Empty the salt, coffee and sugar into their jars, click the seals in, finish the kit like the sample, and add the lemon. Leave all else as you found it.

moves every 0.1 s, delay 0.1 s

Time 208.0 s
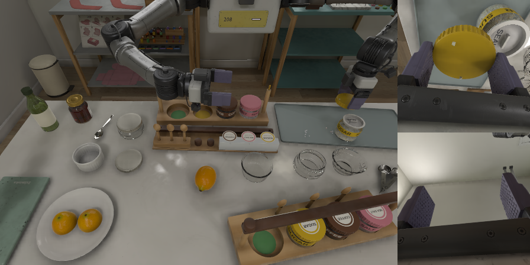C547 R520596382599500489511500599093e424594452 L630632407500600493494493400077e681565471

L499508478487500501500
L498507482491500501500e496501494
L499504485
L499502489
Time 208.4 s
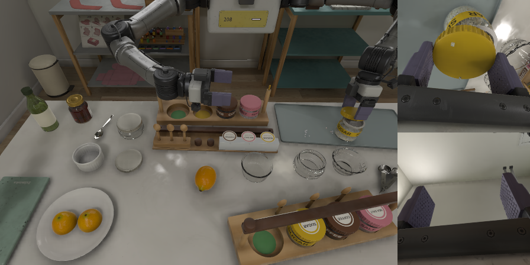C547 R520596382599500489511500599093e424594452 L631636397498597474494474404077e681567470

L499501492
L500501494502500500500
L500502495506500499500
L499503495510500499500
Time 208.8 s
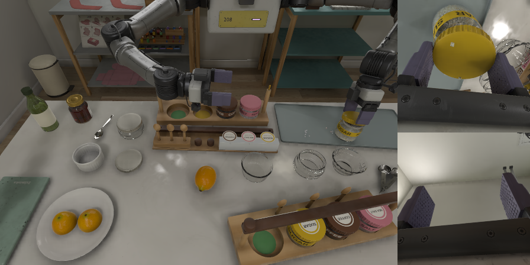C547 R520596382599500489511500599093e424594452 L631636393498597475494474403077e679567467

L499503496512500499500
L500504497512500499500
L500504499511500499500
L500504499509500499500
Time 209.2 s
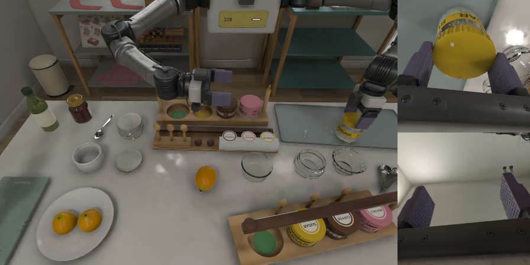C547 R520596382599500489511500599093e424594452 L631638391499600491494491401077e674567460

L500504500506500499500
L500504501
hold
hold
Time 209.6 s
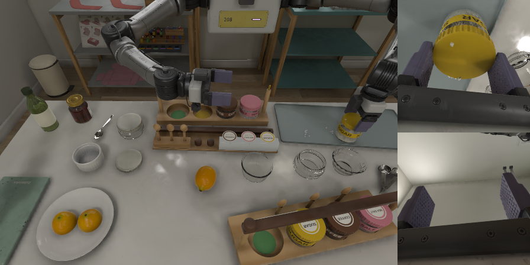C547 R520596382599500489511500599093e424594452 L631639391501600500494500400077e671567457

hold
hold
hold
L500506503500512500500
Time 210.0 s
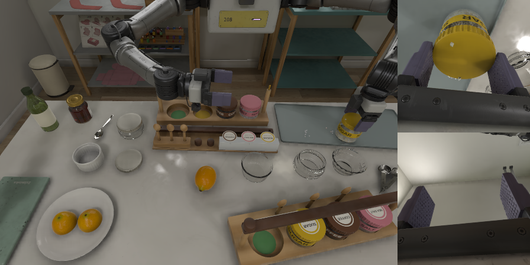C547 R520596382599500489511500599093e424594452 L631639391500600500494500400077e671567457

L500508503500525500500e500501500
L500509504501539500500e500501500
L500509504501550500500e501503501
L501509504501555500500e502507501
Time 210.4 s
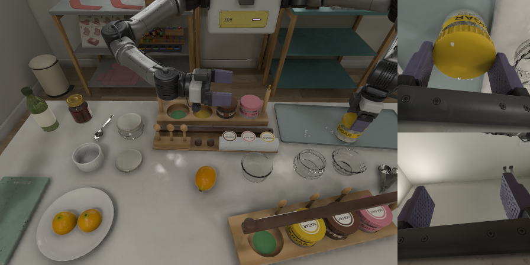C547 R520596382599500489511500599093e424594452 L631639391500600500461500408077e671567457

L501508504501556500500e501506500
L501508504501556500500e501506500
L501508504501556500500e500505499
L501508504501557499500e501503501
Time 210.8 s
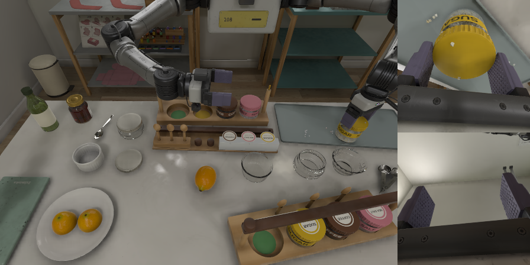C547 R520596382599500489511500599093e424594452 L631639391500600500406500466077e672568458

L501508503501556499500e501504501
L502508503501556499500e500505499
L502508503501557499500e501503501
L502508503501556499500e501504501
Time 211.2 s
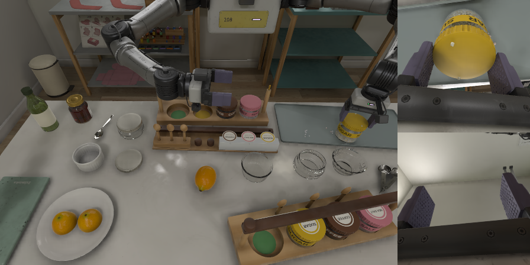C547 R520596382599500489511500599093e424594452 L631639391500600500411500546077e672569458

L502507503501556499500e500506499
L501507502500556499500e501504501
L501507502500556500500e501503501
L501507502501556500500e500502500
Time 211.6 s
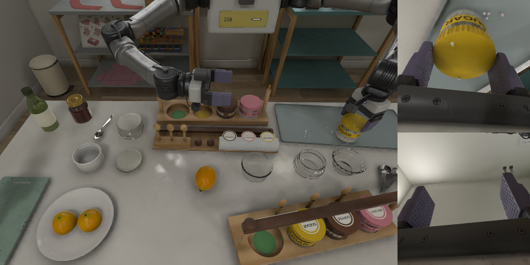C547 R520596382599500489511500599093e424594452 L632639391500600500475500597077e673570458

L501507502500557499500
L501507502500556499500
L501507502501556500500
L500506502501556500500e500502500
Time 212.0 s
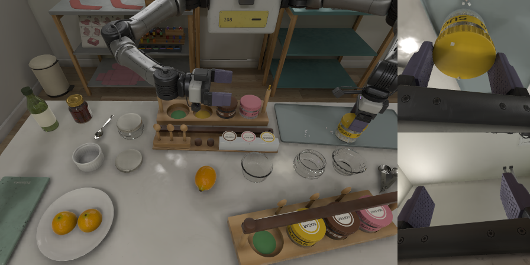C547 R520596382599500489511500599093e424594452 L631639391500600500555500584077e673571458

L500506502500556500500e499499499
L500506502500557500500
L500506502500554499500
L500506502500544500500
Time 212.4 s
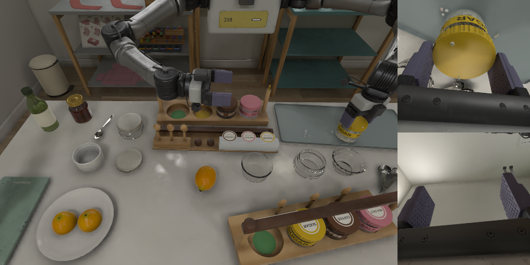C547 R520596382599500489511500599093e424595452 L631640391500600500599500516077e672571458

L500506502500533500500
L500506502500518499500
hold
hold
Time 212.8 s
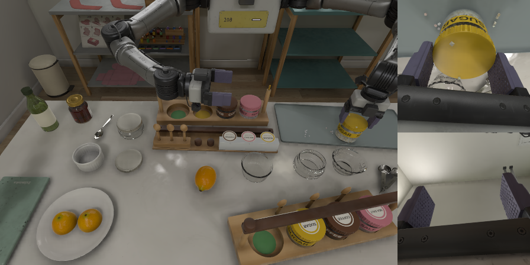C547 R520596382599500489511500599093e424595452 L631640391500600500595500467077e673573458

L501506502500501500500
hold
hold
L500500501500499499500e499497499
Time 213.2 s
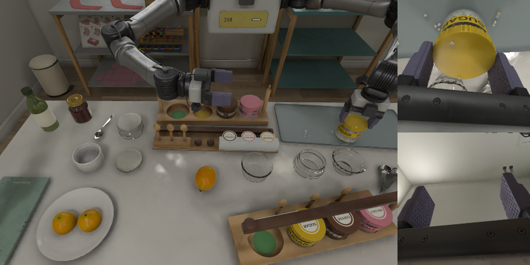C547 R520596382599500489511500599093e424595452 L631640391500600500594500466077e673573458

L499493501500496500500e499494499
L496480500500484500500e499489500
L494468498500470500500e499485501
L489463497500457500500e496483498
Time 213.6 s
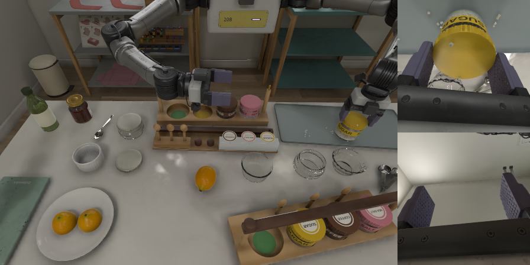C547 R520597382599500489511500599093e424595452 L630636391500600500597500476077e672570458

L484464498500447500500e494481497
L481466499500443499500e491482494
L479469499500442499500e490482494
L474474498500441500500e487484491
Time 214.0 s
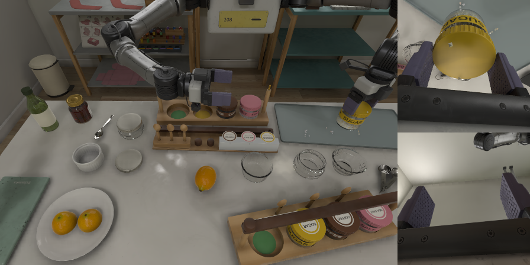C547 R520596382599500489511500599093e424594452 L624621390501600500588499548077e670563457

L470477497499441500500e484484489
L467480497499441500500e481485487
L466482498500442500500e479484487
L465482498500441500500e477481488
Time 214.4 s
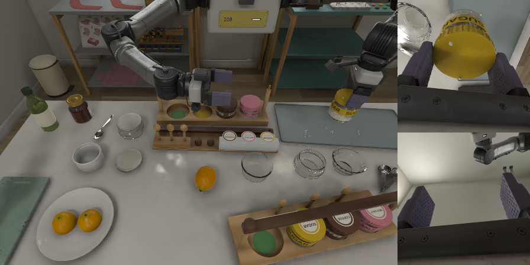C547 R520596382599500489511500599093e424594452 L612611389501600500519500598077e663556452

L465482497500441500500e475481488
L465482497500441500500e474481489
R501500500 L465482498499442500500e474482490
R507500501 L465482498499442500500e473482491
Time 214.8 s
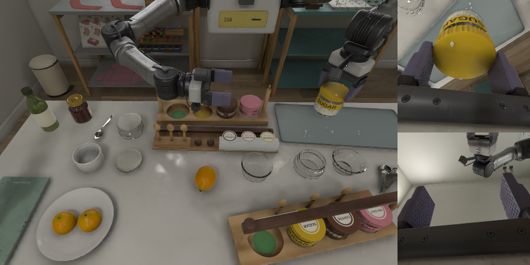C547 R520596382599500489511500599093e424594452 L596603388501600501436500577077e652548446

R516500503 L466482498500442500500e470480492
R530500504 L466482497500441500500e468479493
R541501506 L465482497499441500500e468480495
R547501507 L465482498499441500500e467480497
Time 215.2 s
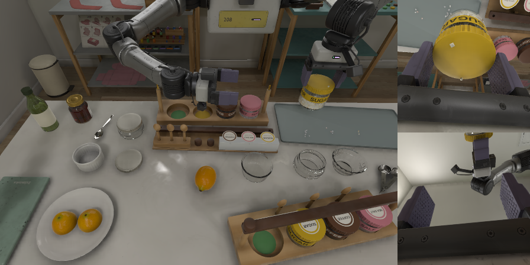C547 R527596383599500489511500599093e427595450 L581596387501600501400501500077e639539443

R547500506 L466483498500442500500e465480498
R544500504 L466482498500443500500e464481500
R540501501 L468483497499446500500e466483501
R535501499 L475487498499457500500e473487502
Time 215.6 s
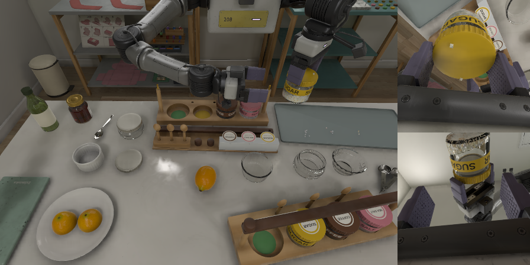C547 R547597386599500489511500599093e437596443 L566588386501600501436501424077e624531442

R531499497 L483491499499471500500e481491502
R523500497 L492496499500486500500
R515500498500500500460 L497497500500496500500
R507500499500500500460
